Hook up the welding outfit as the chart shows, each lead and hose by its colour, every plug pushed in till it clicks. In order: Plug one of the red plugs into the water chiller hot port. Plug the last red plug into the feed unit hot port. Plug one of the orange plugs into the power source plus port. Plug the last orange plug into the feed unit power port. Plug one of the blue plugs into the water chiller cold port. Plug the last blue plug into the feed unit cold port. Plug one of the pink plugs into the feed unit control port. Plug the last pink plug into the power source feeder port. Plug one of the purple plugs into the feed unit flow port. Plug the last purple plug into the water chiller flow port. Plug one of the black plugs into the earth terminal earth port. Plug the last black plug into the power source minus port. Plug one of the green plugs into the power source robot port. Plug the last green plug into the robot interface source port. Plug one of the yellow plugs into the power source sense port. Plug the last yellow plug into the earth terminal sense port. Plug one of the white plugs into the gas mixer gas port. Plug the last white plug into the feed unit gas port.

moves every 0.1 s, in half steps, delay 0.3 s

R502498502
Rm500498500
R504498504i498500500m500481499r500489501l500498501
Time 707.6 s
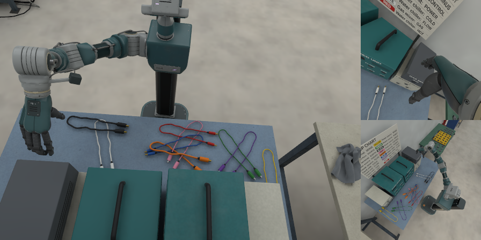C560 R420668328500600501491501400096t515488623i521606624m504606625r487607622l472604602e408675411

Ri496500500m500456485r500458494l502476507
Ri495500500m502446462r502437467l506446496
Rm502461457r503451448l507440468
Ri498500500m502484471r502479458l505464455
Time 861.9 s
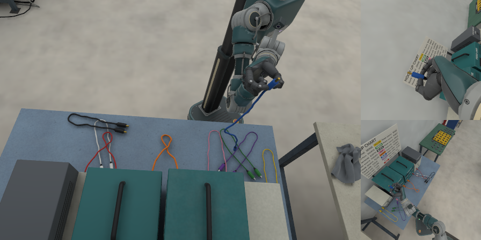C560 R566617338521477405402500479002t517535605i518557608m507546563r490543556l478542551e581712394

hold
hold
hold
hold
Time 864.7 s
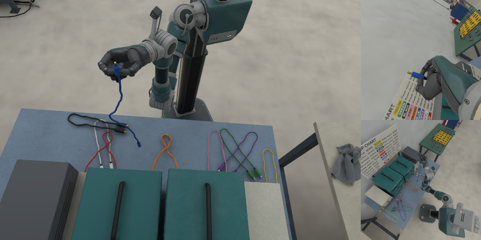C560 R465617345497477403400500503002t517535605i518557608m507546563r490543556l478542551e494711395

hold
hold
hold
hold
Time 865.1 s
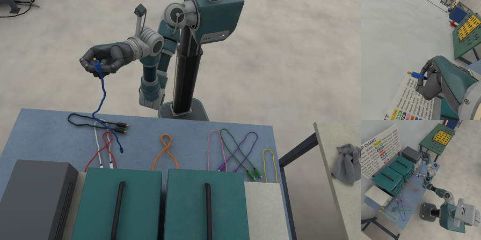C560 R459617346496477403400500504002t517535605i518557608m507546563r490543556l478542551e488711396

hold
hold
hold
hold
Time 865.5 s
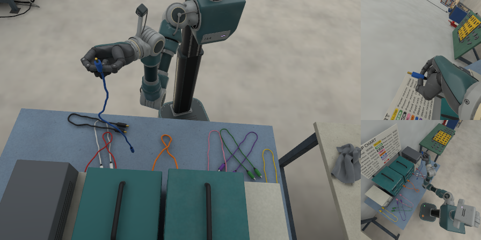C560 R459617346496477403400500504002t517535605i518557608m507546563r490543556l478542551e488712396

R502498504
hold
hold
hold
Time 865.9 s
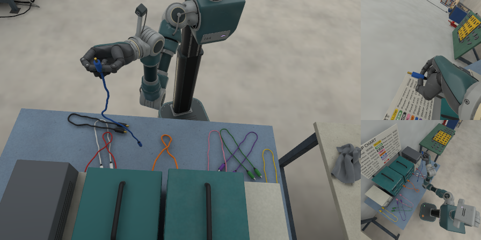C560 R459617346496477403400500504002t517535605i518557608m507546563r490543556l478542551e488712396

hold
hold
hold
hold
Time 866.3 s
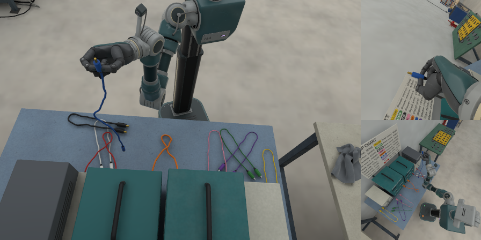C560 R459617346496477403400500504002t517535605i518557608m507546563r490543556l478542551e488712396

hold
hold
hold
hold
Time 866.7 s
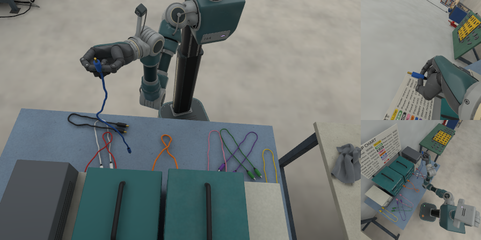C560 R459617346496477403400500504002t517535605i518557608m507546563r490543556l478542551e488712396

hold
hold
hold
hold
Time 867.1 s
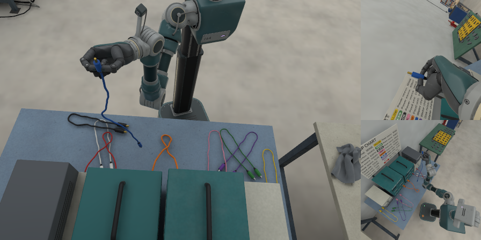C560 R459617346496477403400500504002t517535605i518557608m507546563r490543556l478542551e488712396

hold
hold
hold
hold
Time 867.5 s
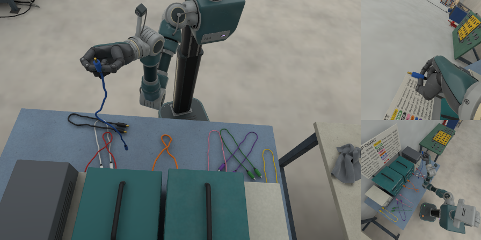C560 R459617346496477403400500504002t517535605i518557608m507546563r490543556l478542551e488712396

hold
hold
hold
hold
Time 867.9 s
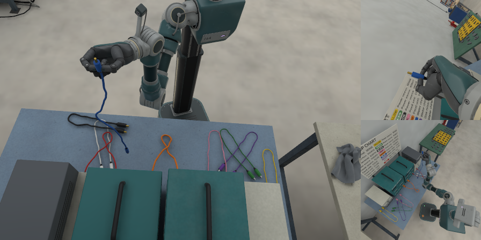C560 R459617346496477403400500504002t517535605i518557608m507546563r490543556l478542551e488712396

R506526504506508500500
R508556504512516498500
R512582504516524498500e522554538
R512594504518528498500t503517491i504481487e522558546
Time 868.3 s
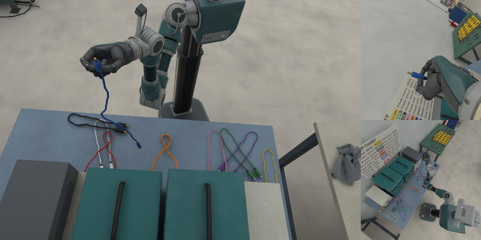C560 R459618346495477403400500505002t517535605i518557608m507546563r490543556l478542551e488712396

R504598504520526496500e522556548
R492596504520520494500e516550548
R472592504520510494500e498544552
R452588504520502494500e482538556
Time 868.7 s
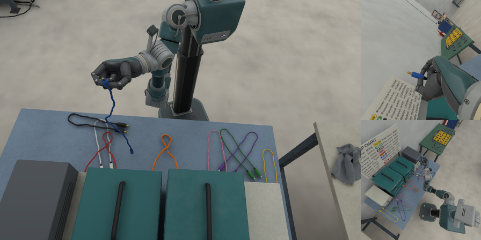C560 R460639347476491403403500524002t518534606i519557608m507546563r490543556l478542551e494725406

R438582506520494494500e470532558
R432580506522490494500e464528558
R432578506522488494500e462524558
R432578504520488496500e464520558
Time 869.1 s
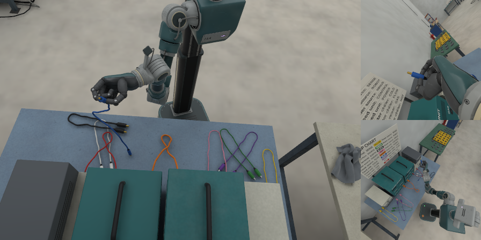C560 R450659347473507404404500527002t518534606i519557608m507546563r490543556l478542551e491733418

R432578504520488496500e464516558
R432578506520488496500e462512556
R432578506522488496500e460508552
R432580506522488498500e460502550
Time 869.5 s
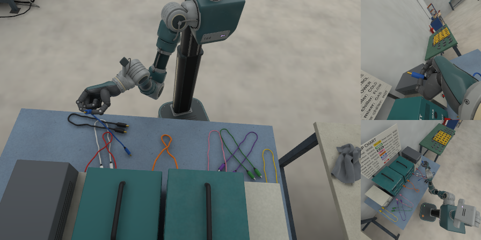C560 R436677347483522404402500518002t518534606i519557608m507546563r490543556l478542551e483738430

R432580504522488498500e460498548
R434580504524488498500e458494544
R434578504524488498500e456488538
R432578506524488498500e456486536
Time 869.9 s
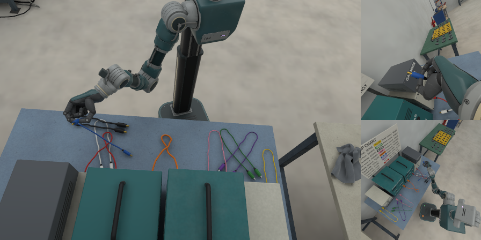C560 R421695348492537408400500509002t518534606i519557608m507546563r490543556l478542551e475739441

R432578506522488500500e456482532
R434580504522488502500
R438582502524490502500
R444582498526492502500
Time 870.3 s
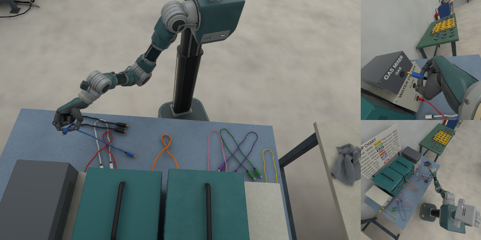C560 R407713349501553415400500499002t518534606i519557608m507546563r490543556l478542551e466736449

R460588492526498502500
R478594486528506500500e488488480
R492598480530512502500
R498598478532514502500
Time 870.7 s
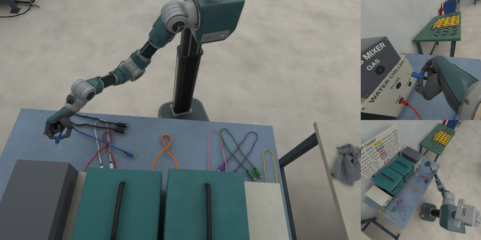C560 R395729349505566425400500493002t518534606i519557608m507546563r490543556l478542551e460733451

R502598474530514500500
R502590472526512500500
R502572470520510500500
R500552466514506500500
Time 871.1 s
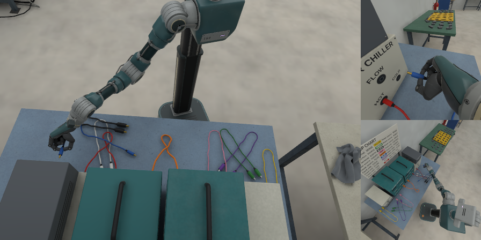C560 R393754344499582443400500502002t518534606i519557608m507546563r490543556l478542551e461731442

R500534462t502519489i504481488
R500522460
R500514464
R500510472
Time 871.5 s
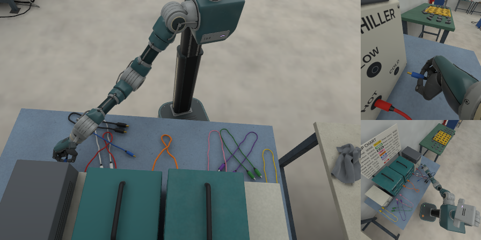C560 R393767336497588452400500506002t518534606i519557608m507546563r490543556l478542551e463727430

R500504486
hold
R502496504
hold
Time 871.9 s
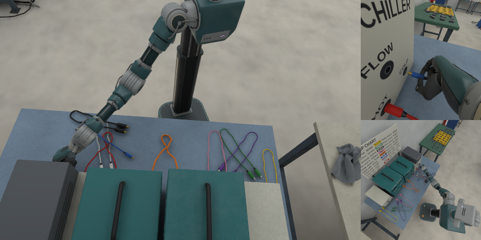C560 R393770330497588452400500506002t517535606i518557608m507546563r490543556l478542551e463724424

hold
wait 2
R504496502
hold
hold
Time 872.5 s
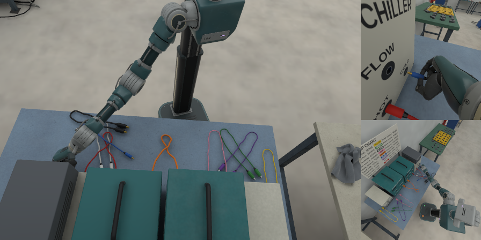C560 R393770330497588452400500506002t517535606i518557608m507546563r490543556l478542551e463723423

hold
R500500502
R496502502
R496502500500502500500
R498500498
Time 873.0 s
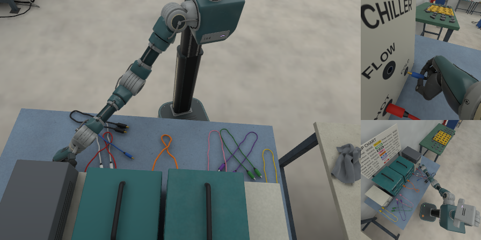C560 R393770330497588452400500506002t517535606i518557608m507546563r490543556l478542551e463723423

hold
hold
hold
hold
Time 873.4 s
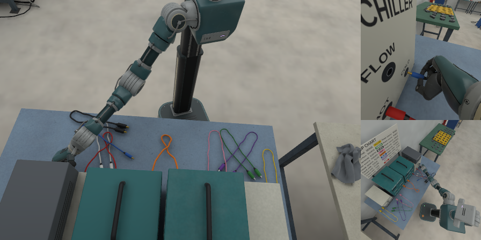C560 R392771329497588452400500507002t517535606i518557608m507546563r490543556l478542551e463722422

R502498500
R502498498
R502496496
R502496496
R502496496
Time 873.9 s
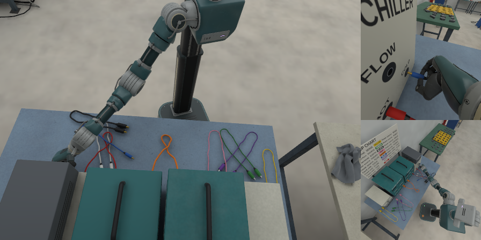C560 R392771328497588452400500507002t517535606i518557608m507546563r490543556l478542551e463722421

R502496498
hold
hold
hold
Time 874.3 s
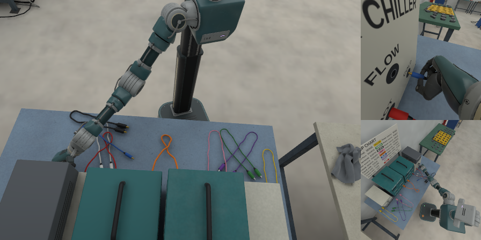C560 R392771327497588452400500507002t517535606i518557608m507546563r490543556l478542551e463721420

hold
R502498500
R502498498
R502496494
R502496492
R502496490
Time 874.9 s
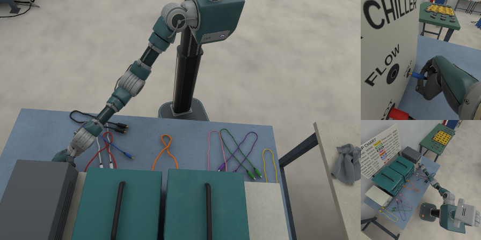C560 R392771327497588452400500507002t517535606i518557608m507546563r490543556l478542551e463720419

R504496490
R504496488
R504498488
R504498486
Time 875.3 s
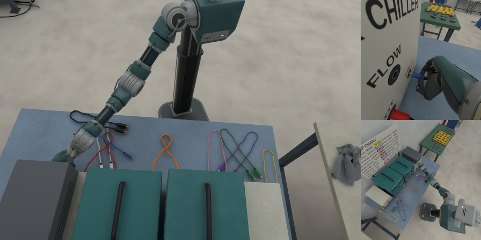C560 R392771326496588452400500507002t516535605i518557608m507546563r490543556l478542551e463719418

R504498484
R504498482
R506498482
hold
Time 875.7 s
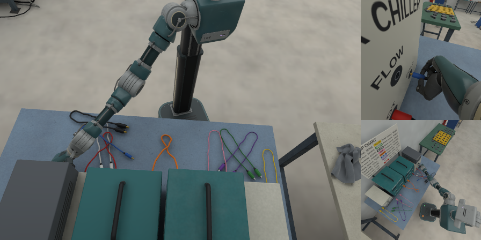C560 R392771326496588452400500508002t515535605i518557608m507546563r490543556l478542551e463718416

R506498484
hold
hold
hold
